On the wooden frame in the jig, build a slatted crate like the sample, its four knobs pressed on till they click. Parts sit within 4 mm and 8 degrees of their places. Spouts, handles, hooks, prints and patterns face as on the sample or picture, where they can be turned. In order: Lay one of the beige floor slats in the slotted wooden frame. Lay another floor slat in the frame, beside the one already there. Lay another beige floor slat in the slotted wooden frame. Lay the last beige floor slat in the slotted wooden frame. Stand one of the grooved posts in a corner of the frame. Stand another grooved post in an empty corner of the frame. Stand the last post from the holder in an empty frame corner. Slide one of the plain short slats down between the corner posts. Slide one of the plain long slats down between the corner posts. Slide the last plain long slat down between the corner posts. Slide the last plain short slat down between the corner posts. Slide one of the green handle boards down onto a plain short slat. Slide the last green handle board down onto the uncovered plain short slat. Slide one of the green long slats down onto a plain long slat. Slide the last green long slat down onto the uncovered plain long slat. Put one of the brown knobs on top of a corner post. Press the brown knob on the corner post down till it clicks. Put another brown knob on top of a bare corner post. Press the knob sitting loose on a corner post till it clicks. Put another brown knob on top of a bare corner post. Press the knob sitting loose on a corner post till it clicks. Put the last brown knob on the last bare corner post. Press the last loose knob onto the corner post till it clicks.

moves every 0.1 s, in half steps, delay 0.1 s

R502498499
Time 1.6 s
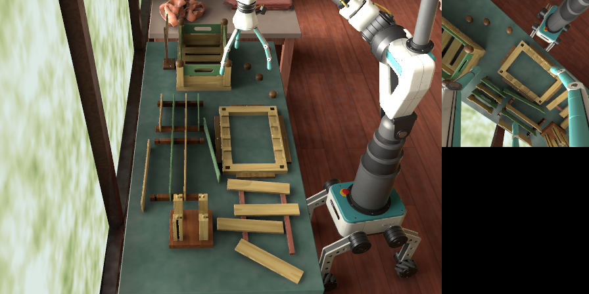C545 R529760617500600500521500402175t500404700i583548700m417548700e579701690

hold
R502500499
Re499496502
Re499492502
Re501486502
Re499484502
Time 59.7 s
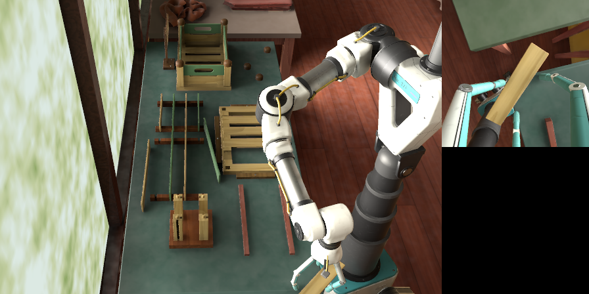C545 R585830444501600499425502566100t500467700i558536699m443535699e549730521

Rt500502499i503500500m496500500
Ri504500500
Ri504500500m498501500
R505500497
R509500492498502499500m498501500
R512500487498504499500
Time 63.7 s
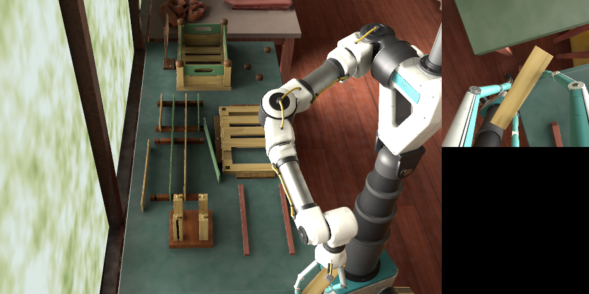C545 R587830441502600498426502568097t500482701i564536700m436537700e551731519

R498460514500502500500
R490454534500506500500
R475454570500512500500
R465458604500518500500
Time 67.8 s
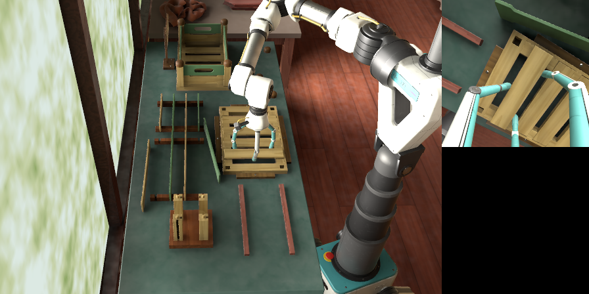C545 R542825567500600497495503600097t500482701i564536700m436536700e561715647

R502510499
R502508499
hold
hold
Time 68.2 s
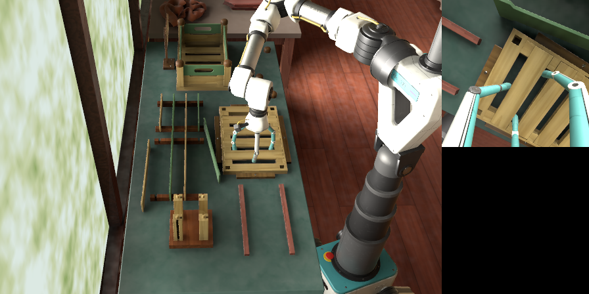C545 R542827567500600497495503600097t500483701i564536700m436537700e560715647

hold
Rt500496500i502501500m500501500
Rt500498499i503502500m500501500
Rt500498499i504502500m500499500
Rt500496500
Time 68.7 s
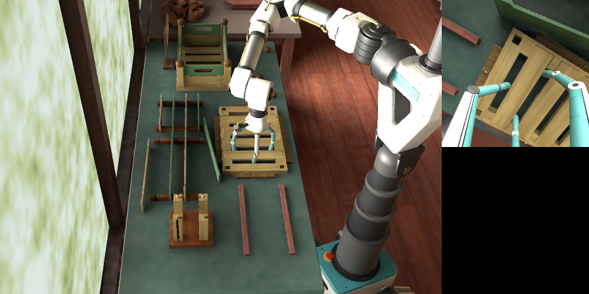C545 R542827567500600497495503600101t500480700i567538700m436538700e560715647

Rt500495501i500499500m499497500
Rm499497500
Rt500499500i498499500m499496500
Rm500496500
hold
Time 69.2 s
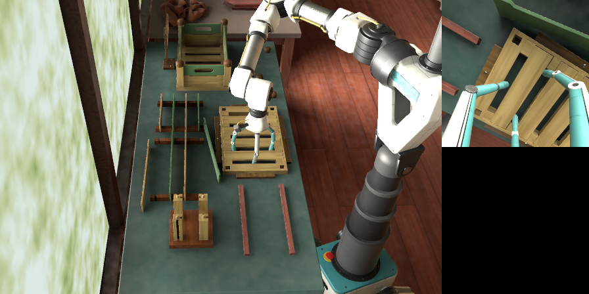C545 R542827567500600497495503600103t500476701i566537700m435536700e560715647

Rm501497500
R502498499500502500500m502498500
hold
Rm502499501
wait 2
R502498501
hold
Rm501498500
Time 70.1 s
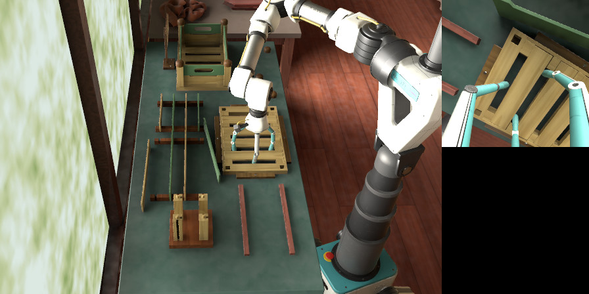C545 R542827568500600497496503600103t500476701i566537700m436537701e561715647

Rm500499499
Rm499499499
Rm498500499
Rm497500499
R504496499m497501500
R502490499m499500500
R503484497m501500501
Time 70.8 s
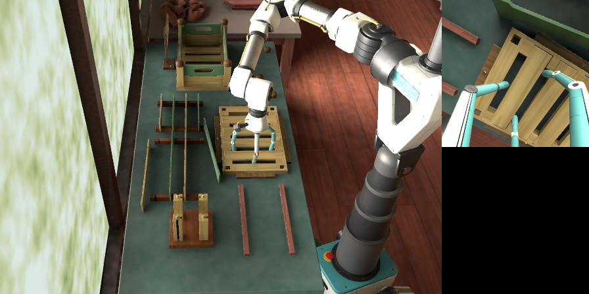C545 R542828568500600497496503600104t500476701i566537700m434537699e561716647

R501480496t500502499m502500500
R503482497i500501499m501501500
R502486499t500502500
Rt500502500
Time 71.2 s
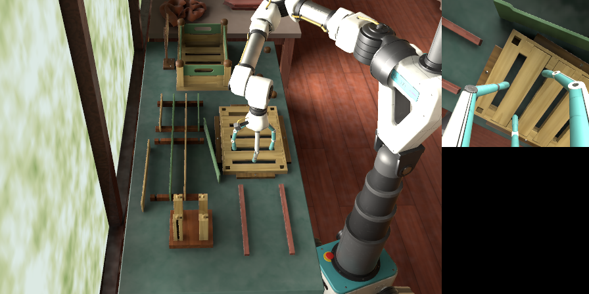C545 R542825567500600497496503600103t500478700i566537700m435537700e561715647

hold
hold
R502486499t500491499i497499500m502499500
R501472496i493496500m507496500
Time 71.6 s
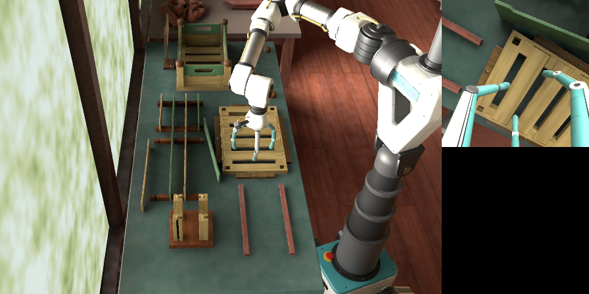C545 R542824567500600497496503600103t500478700i566538699m435537700e562715648

R497450489i489494500m510494500
R492432479500502500500i489494500m510494500
R474418455500504500500i489494500m510494500e477472480
R455412428500506500500i489494500m510494500
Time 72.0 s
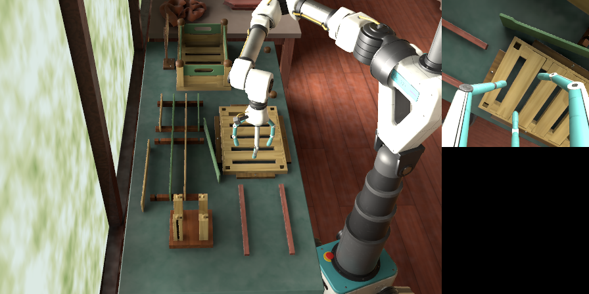C545 R541816566500600497497503600091t500470699i554531699m446531700e562713648

R435416403502508501500i489494500m510494500
R425426388502510501500i490494500m510494500
R421440380502510501500i490494500m510494500
R420450376500510500500i490494500m511494500
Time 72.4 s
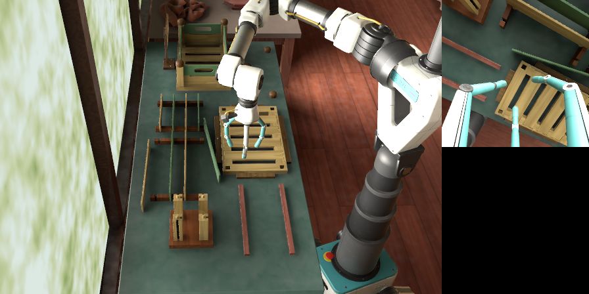C545 R530803550500600498501502600071t500470699i541524699m458524700e552708637

R419458374500510500500i490494500m511494500e432478379
R417462373500512500500i490494500m511494500
R417466373501512502500t500503499i497498499m503498499
R417472373499512502500t500506499i495497499m505497499
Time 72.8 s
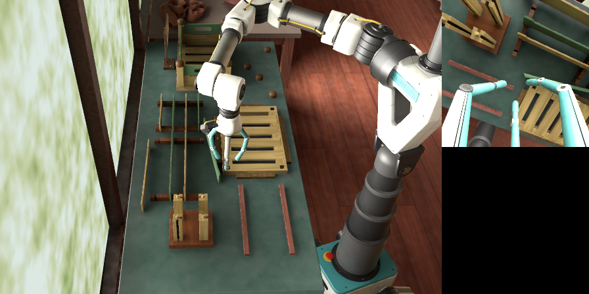C545 R513796527500600499509501600050t500471699i528516699m472516700e537703611

R415474372499510502500t500499500i498499500m502499500
R415476372499510502500t500501500i495497500m506497499
R415478372501510502500t500496501i499500501m501500501
R415482372501512502500
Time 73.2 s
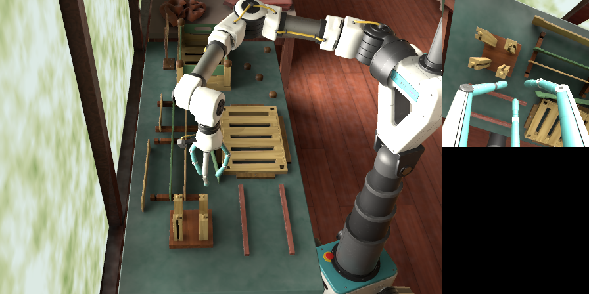C545 R499792506500600499515501599043t500472699i525514699m476514699e531703587

R418488377499512502500m498501501
R422496383499510502500
R434506401499508502500
R447512419499508504500
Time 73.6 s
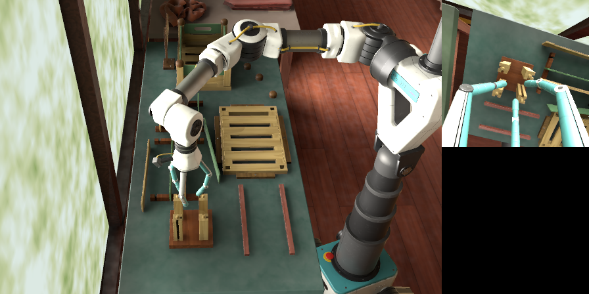C545 R485791486501600500520500598047t500470699i526515700m474515700e531707561

R465520448
R480522469
R491518487
hold
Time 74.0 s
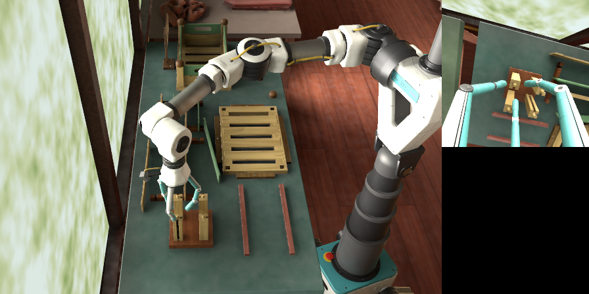C545 R480795479500600500523500597047t500470699i526515700m474515700e533711551

hold
hold
hold
hold
hold
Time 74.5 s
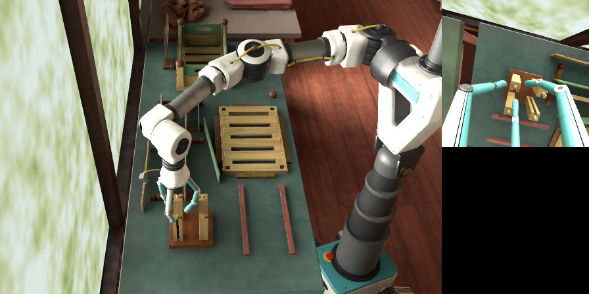C545 R480796478499600499523501597047t500470699i526515700m474515700e533712551

R504496501
hold
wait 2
R504504499502498501500
R504512501502496501500
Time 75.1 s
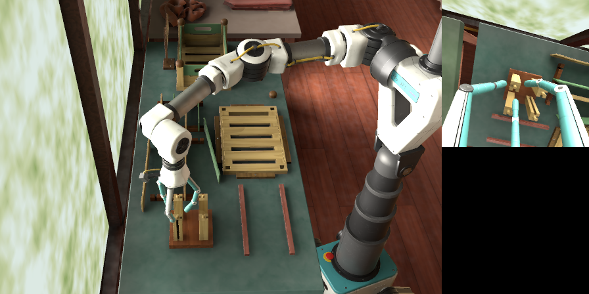C545 R480795479499600499523501597047t500470699i526515700m474515700e533711551

R504528501
R504540501
R504548499
R504546499
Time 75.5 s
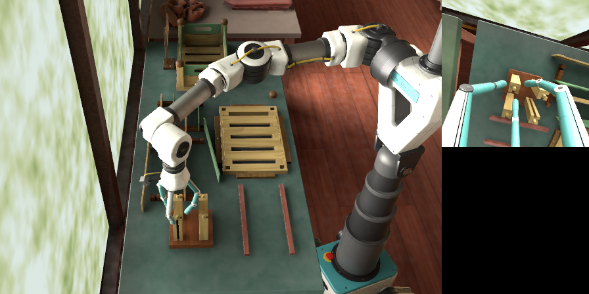C545 R480800479499600500521500598047t500470699i526515700m474515700e534715550

R505534497
R504522499
R502508499
hold
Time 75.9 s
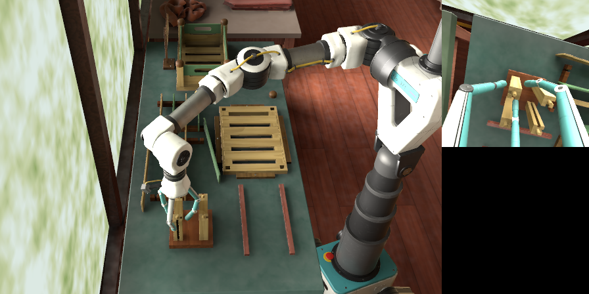C545 R480806479499600500521500598047t500470699i526515700m474515700e534718549

hold
hold
Rt500505500i496497500m505497500
hold
Rt500505500i496497500m505497500
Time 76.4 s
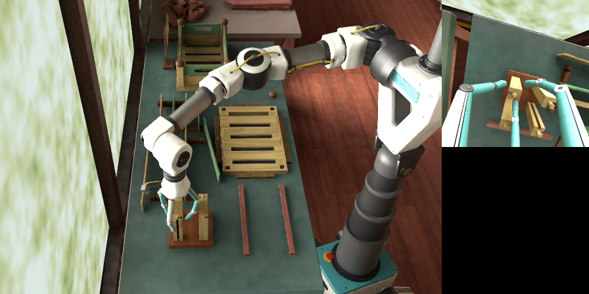C545 R480807479499600500521500598042t500473699i524514700m476514700e534718549

Rt500505500i495497500m505497500
Rt500505500m505497500
Rt500505500i495497500m505497500
Rt500501500i499499500m502499500
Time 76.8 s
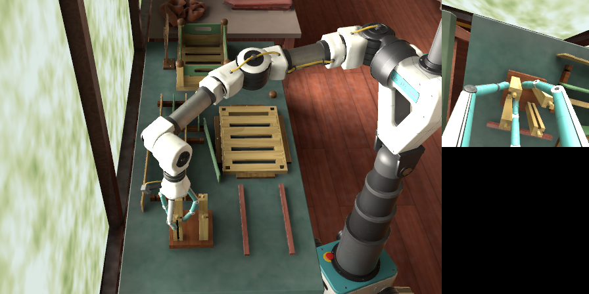C545 R480807479499600500521500598031t500478700i519511700m481511700e534718549

Rt500504499i493496498m507496498
Rt500505498i492495497m508495497
Ri492496497
Rm507496497
R504498499
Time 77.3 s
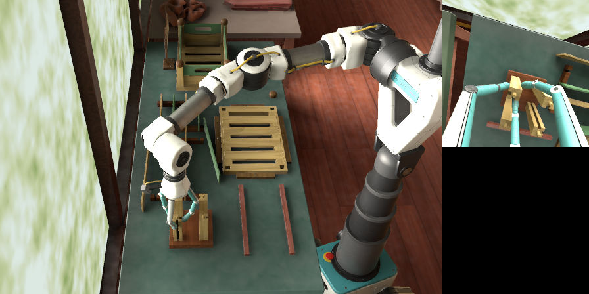C545 R480807479499600500521500598029t500479699i518510700m482510700e534718549

Rm507497498
hold
hold
R504486499t500509498i488493496m513494496
R502474499t500510497i486492495m515493495
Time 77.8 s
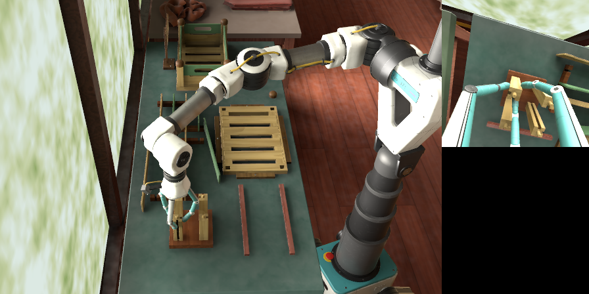C545 R480807479499600500521500598028t500480699i518510699m482510700e534718549

R502454499t500510497
R504438501i485492495
R505408506
R508384515
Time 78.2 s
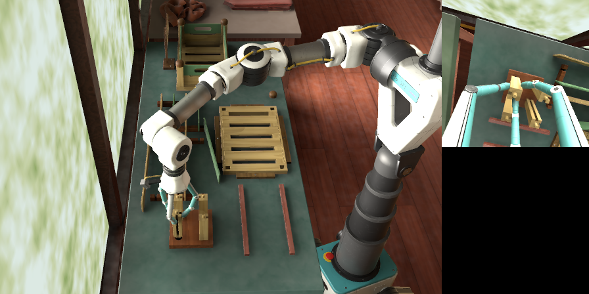C545 R480800479499600500521500598028t500481699i518511699m483510699e533715550

R511362533e495422544
R515360555e493416565
R521372583
R528396610
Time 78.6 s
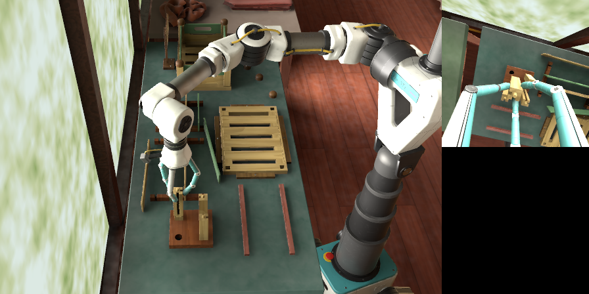C545 R481778485499600500521500598028t500481699i518511699m483510699e532702557

R533430633
R537462649
R538494653
R538512653
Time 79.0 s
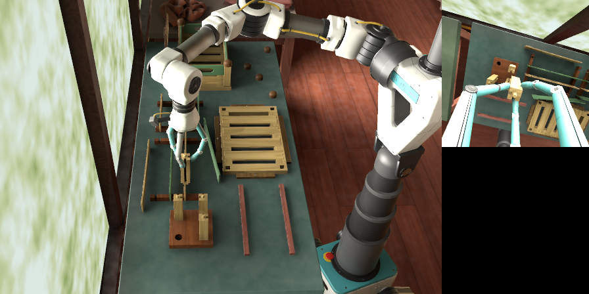C545 R487767510498600500521501598028t500481699i518511699m483510699e533693588

R538524653
R538530653
R538532653e548522640
R538530653e556524634
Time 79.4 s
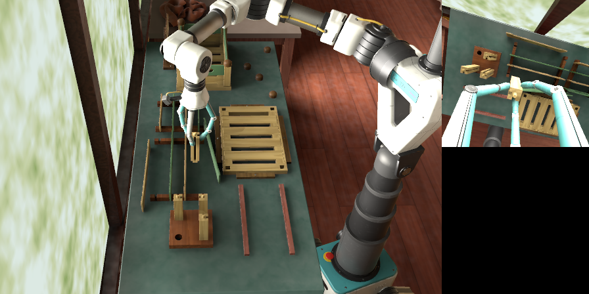C545 R492772536499600499521501598027t500481699i518511699m483510699e539696613

R538530651e564526628
R538530651e574528624
R538530651
R538530653m515494495
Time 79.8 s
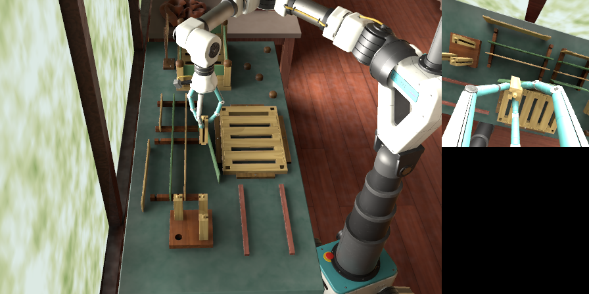C545 R498778562499600500521501598027t500481699i518511699m483510699e551700635

R538530653
R538532653
R538532653
R538532651
